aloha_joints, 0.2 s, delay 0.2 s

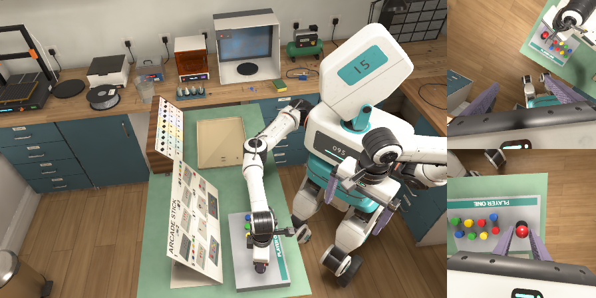R joints 94 -2 -88 47 -89 94 -81, 569 3 917, 0 0 -100, 77 64 0, 44. L joints 157 23 -128 77 -33 104 -140, 404 176 1224, 0 0 -100, 0 -100 0, 128. Torso joints 306. Base. Camera 924 288 1951, -45 -53 -72, -71 70 -7
[2.738, 0.410, -2.227, 1.339, -0.583, 1.816, -2.452, 1.00, 1.641, -0.034, -1.531, 0.825, -1.547, 1.647, -1.406, 0.34, 0.306, 0.000, 0.000, 0.000]

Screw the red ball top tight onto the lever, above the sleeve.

[2.738, 0.409, -2.227, 1.339, -0.583, 1.816, -2.452, 1.00, 1.640, -0.030, -1.527, 0.832, -1.548, 1.646, -2.263, 0.34, 0.306, 0.000, 0.000, 0.000]
